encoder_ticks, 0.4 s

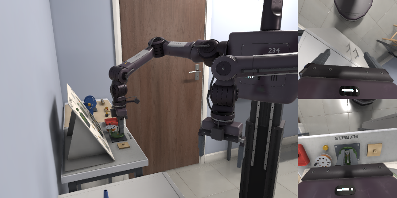R joints 35 98 -59 91 -67 6 121, 327 -581 40, 0 0 -100, 57 82 0, 14. L joints 94 6 -96 87 -84 4 172, 442 -45 115, 0 0 -100, 0 100 0, 110. Torso joints 762. Base. Camera 1081 155 486, -77 -57 -27, -59 81 -2
2451,3162,1379,3088,1290,2116,3426,14,3116,2111,950,3041,1092,2094,4002,110,762,0,0,2048

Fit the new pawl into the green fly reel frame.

2448,3159,1374,3085,1299,2114,3426,0,3116,2111,950,3041,1092,2094,4002,110,762,0,0,2048
